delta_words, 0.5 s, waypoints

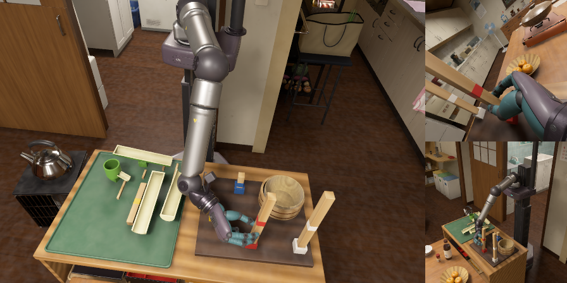R 148 734 382, 96 28 -8, -10 7 -99, 16, tips 15 23 124, 20 53 125, 8 54 126, -10 42 56, -22 42 51. Base. Camera 853, 3 70 71, 100 -4 0

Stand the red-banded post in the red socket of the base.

R right 4 down 7 near 4 tipaway 10 ccw 1 tipleft 5 close 15t501535487i499481491m497485492r500500500l500500500 B500500500
